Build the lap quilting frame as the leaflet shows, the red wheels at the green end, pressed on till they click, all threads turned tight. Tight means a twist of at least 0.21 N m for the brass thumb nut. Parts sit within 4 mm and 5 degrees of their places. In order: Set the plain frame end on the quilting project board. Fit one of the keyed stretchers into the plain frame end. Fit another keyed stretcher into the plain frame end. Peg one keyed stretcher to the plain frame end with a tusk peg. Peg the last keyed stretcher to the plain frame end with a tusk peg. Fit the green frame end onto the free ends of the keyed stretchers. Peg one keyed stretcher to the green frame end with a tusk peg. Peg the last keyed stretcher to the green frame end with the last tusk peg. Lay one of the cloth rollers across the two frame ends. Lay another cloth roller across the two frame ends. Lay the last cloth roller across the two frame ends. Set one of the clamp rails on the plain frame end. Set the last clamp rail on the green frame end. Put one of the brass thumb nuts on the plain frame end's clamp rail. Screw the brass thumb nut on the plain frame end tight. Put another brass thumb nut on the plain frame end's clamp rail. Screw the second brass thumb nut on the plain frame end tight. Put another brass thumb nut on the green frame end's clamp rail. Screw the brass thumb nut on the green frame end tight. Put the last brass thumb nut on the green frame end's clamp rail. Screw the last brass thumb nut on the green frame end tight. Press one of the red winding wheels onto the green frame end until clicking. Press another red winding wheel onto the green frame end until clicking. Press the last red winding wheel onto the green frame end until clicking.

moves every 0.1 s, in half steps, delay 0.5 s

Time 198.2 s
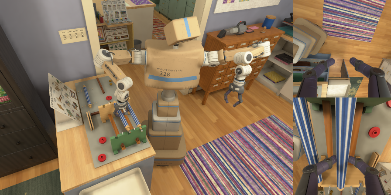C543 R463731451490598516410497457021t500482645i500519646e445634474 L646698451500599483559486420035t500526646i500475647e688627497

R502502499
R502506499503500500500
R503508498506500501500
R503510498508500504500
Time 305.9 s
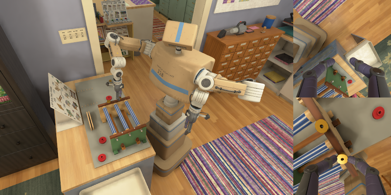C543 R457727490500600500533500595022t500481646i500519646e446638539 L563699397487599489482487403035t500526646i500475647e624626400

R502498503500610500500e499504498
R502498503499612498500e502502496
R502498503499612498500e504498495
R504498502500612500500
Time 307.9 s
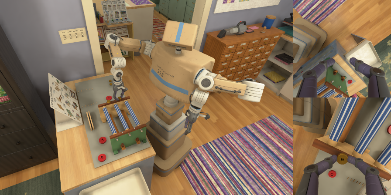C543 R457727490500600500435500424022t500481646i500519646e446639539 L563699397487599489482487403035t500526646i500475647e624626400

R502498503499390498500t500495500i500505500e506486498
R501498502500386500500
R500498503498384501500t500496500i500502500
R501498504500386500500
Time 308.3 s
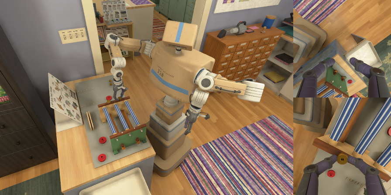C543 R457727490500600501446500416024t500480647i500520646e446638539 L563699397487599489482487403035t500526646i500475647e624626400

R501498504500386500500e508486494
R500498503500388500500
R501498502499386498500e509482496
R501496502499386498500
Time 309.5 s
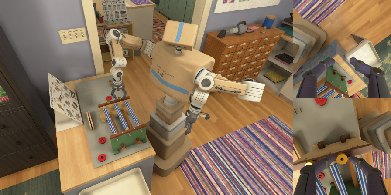C543 R457727490500600500595500532034t500474647i500525646e450630538 L563699397487599489482487403035t500526646i500475647e624626400

R500496503500386500500e499502498
R501496502500386500500
R502498503499386498500e496508501
R501498504499388498500
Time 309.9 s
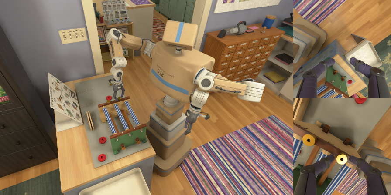C543 R457727490500600500541500591034t500474647i500525646e450630538 L563699397487599489482487403035t500526646i500475647e624626400

R500498503498386501500
R500498503498386501500e499504498
R501498502500388500500
R501498504500384500500
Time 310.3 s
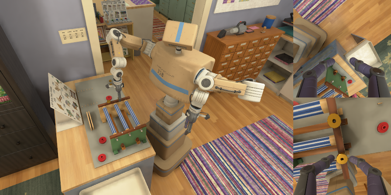C543 R457727490500600501470499595034t500474647i500525646e450629537 L563699397487599489482487403035t500526646i500475647e624626400

R500498503500384500500
R501498502499394498500
R500498503500432500500
R501498504500472500500
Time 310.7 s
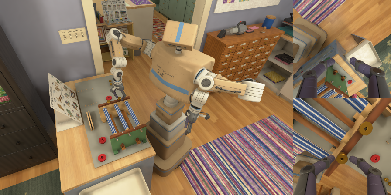C543 R457727490500600500410500543034t500474647i500525646e450629538 L563699397487599489482487403035t500526646i500475647e624626400

hold
hold
Rt500506499i500496500
R501496502500504500500
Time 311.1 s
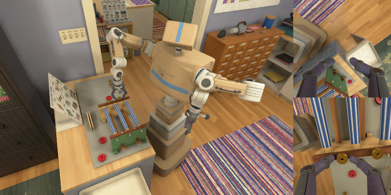C543 R457727490500600500406500465034t500474647i500525646e452627537 L563699397487599489482487403035t500526646i500475647e624626400

R501496502500506500500t500506499i500496500
R500498503500514500500t500505500i500496500
R500498503500550500500t500499500i500499500
R500498503500590500500t500503499i500495498
R500498503498610501500t500507497i500490496
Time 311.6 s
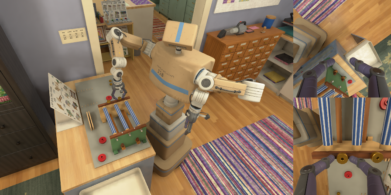C543 R457727490500600500407500463033t500475646i500524646e452627537 L563699397487599489482487403035t500526646i500475647e624626400

R501500504500612500500t500510497i500486495e491514501
R501498504500612500500
R501498502500614500500
R500498503500612500500t500509497
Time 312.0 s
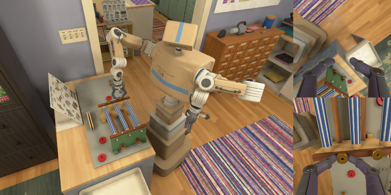C543 R457727490500600501401500488026t500479646i500521647e451629537 L563699397487599489482487403035t500526646i500475647e624626400

R500498503500614500500
R501498504501612502500
R501498504501614502500e498510497
R500498503500614500500
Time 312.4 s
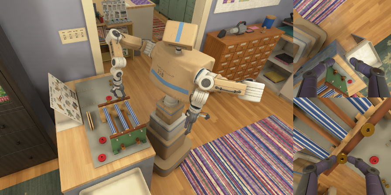C543 R457727490500600500417500556022t500480646i500519645e449631538 L563699397487599489482487403035t500526646i500475647e624626400

R501498504500614500500
R501498504500612500500
R501498504500612500500e501504494
R501498504500614500500e504496495
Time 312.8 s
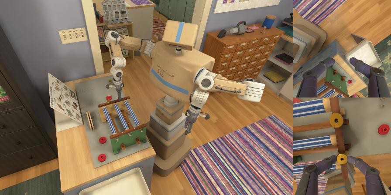C543 R457727490500600500494500600022t500480646i500519646e447635539 L563699397487599489482487403035t500526646i500475647e624626400

R501498504500614500500
R501498504500614500500e500502497
R501498504500614500500e504496495
R501498504500614500500
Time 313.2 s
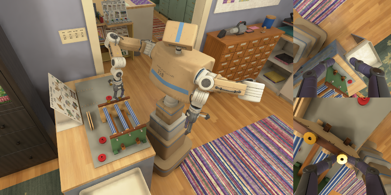C543 R457727490500600500562500578022t500480646i500519646e446638539 L563699397487599489482487403035t500526646i500475647e624626400

R501498502500612500500e498508497
R501498502500614500500e502498496
R501498504500612500500
R501498504500616500500e498502501
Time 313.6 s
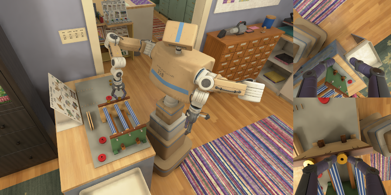C543 R457727490500600500600500508022t500480646i500519646e446637539 L563699397487599489482487403035t500526646i500475647e624626400

R501498504499614498500e502496499
R501498504500612500500
R502498503500614500500
R502498503500614500500e499504498
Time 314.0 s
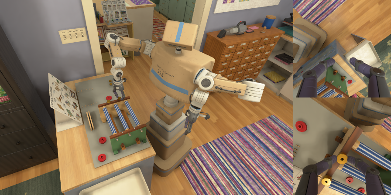C543 R456727490500600500574500433022t500480646i500519646e446637539 L563699397487599489482487403035t500526646i500475647e624626400

R500498503500608500500e503494498
R501498502500566500500
R502498503498528501500
hold
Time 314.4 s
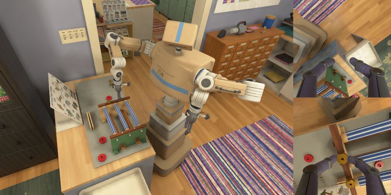C543 R457728490500600500491500400022t500481646i500520646e446638539 L563699397487599489482487403035t500526646i500475647e624626400

hold
R500498503500496500500t500507498i500490497
R500498503500488500500t500502499i500497499
R501498502500452500500t500499500i500501500
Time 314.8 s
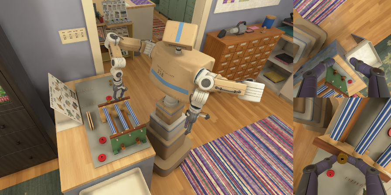C543 R457728490500600501437501423022t500481646i500520646e446637539 L563699397487599489482487403035t500526646i500475647e624626400

R501498502500412500500t500497500i500503500e506486495
R500498503500390500500t500497500i500503500
R501496504500384500500
R501498504500384500500t500498500e509486496
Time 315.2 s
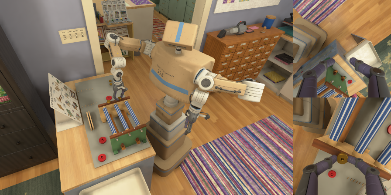C543 R457728490500600500436500423023t500481646i500520646e446638539 L563699397487599489482487403035t500526646i500475647e624626400

R500498503500386500500t500498500i500501500
R500498503500388500500t500498500i500501500
R501496502500386500500e510484493
R501498502500386500500i500501500
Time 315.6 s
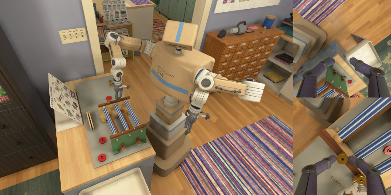C543 R457728490500600500494500400029t500477646i500523646e447635539 L563699397487599489482487403035t500526646i500475647e624626400

R500498503500386500500
R501498504500384500500
R502498503500384500500e502498496
R501498504500384500500
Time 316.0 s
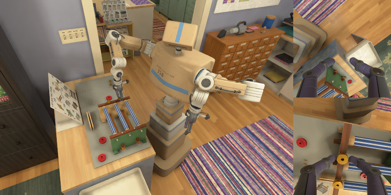C543 R456728490500600500569500428032t500475646i500524646e449632538 L563699397487599489482487403035t500526646i500475647e624626400

R500498503500386500500e497506500
R500496503500386500500
R501498502500386500500e499504498
R501498502500386500500
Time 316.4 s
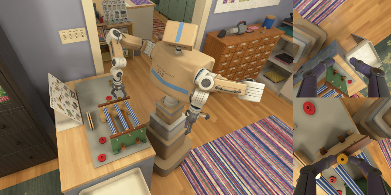C543 R457728490500600500600500491033t500475646i500524646e450630538 L563699397487599489482487403035t500526646i500475647e624626400

R501498504500386500500
R501496504500384500500e497504500
R501498502499386498500
R500498503499386498500
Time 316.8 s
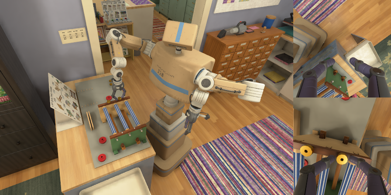C543 R456728490500600500574500567033t500475646i500524646e450630538 L563699397487599489482487403035t500526646i500475647e624626400

R500498503500388500500e499504498
R501498502498386501500
R500498503498388501500e499504498
R501496504500384500500
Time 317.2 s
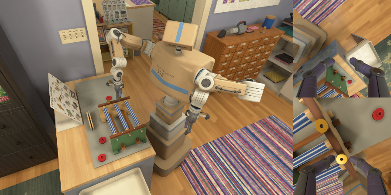C543 R457727490500600501500499600033t500475646i500525646e450629538 L563699397487599489482487403035t500526646i500475647e624626400

R501498504500384500500
R501498502500388500500
R501498502500394500500
R501498502500434500500
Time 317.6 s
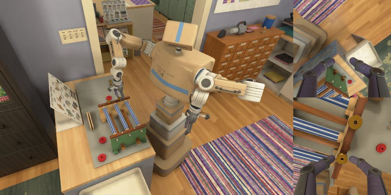C543 R457728490500600500427500569033t500475646i500525646e450630538 L563699397487599489482487403035t500526646i500475647e624626400

R501498504500474500500
hold
R500498503499500498500
hold
